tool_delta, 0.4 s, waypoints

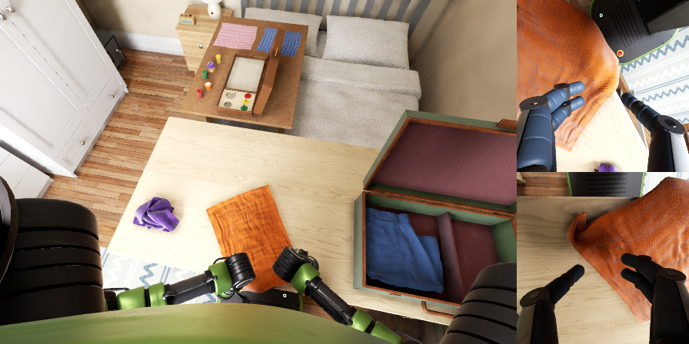R 136 959 121, -9 99 14, -99 -10 10, 50, tips 0 -34 145, 12 33 147, -12 33 146. L -87 962 71, 6 98 18, -70 17 -69, 50, tips 0 34 146, 12 -33 147, -12 -33 147. Base. Head 8 62. Camera 1032, 0 88 47, 100 0 0

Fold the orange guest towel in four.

R449524521506498549499t500500500i500500501m500500500 L462478517489496441501t500500500i500500500m500500500 B500500500
